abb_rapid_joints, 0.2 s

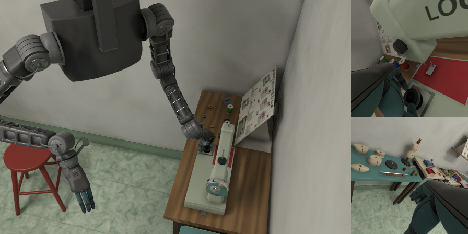R joints -16 57 -22 133 10 -63 55, 373 -258 269, 0 0 -100, 100 -1 0, 96, tips 15 -12 123, 21 106 124, 4 106 125, -13 107 122. L joints -22 12 -6 97 -26 -90 118, 266 384 65, 1 2 -100, 26 -97 -1, 19, tips 17 -23 107, 17 -69 108, 6 -45 64, -10 -43 56. Torso joints 559. Base. Camera 1165 -375 1355, -62 39 -68, 52 85 2
T_ROB_R: MoveAbsJ [-16.4,56.8,-22.2,133.5,10.2,-63.4,54.8], vmax, fine, tool0;
T_ROB_R: g_MoveTo 96.0;
T_ROB_R: Set_thumb [15.0,-12.0,123.1];
T_ROB_R: Set_index [21.1,105.7,124.2];
T_ROB_R: Set_middle [4.0,106.3,125.3];
T_ROB_R: Set_ring [-12.5,106.7,121.6];
T_ROB_L: MoveAbsJ [-21.8,12.0,-5.7,96.8,-25.5,-89.6,117.7], vmax, fine, tool0;
T_ROB_L: g_MoveTo 19.3;
T_ROB_L: Set_thumb [17.3,-22.6,107.2];
T_ROB_L: Set_index [17.0,-69.0,108.4];
T_ROB_L: Set_middle [6.2,-44.7,63.6];
T_ROB_L: Set_ring [-9.9,-43.1,56.4];
Set_torso [559.4];
Set_base [0.0,0.0,0.0];

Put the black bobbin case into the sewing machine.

T_ROB_L: MoveAbsJ [-21.3,11.7,-5.8,94.8,-25.8,-88.4,118.3], vmax, fine, tool0;
T_ROB_L: g_MoveTo 3.8;
T_ROB_L: Set_thumb [17.4,-29.6,104.8];
T_ROB_L: Set_index [18.4,-60.3,105.1];
T_ROB_L: Set_middle [6.2,-44.7,63.5];
T_ROB_L: Set_ring [-9.9,-43.1,56.3];
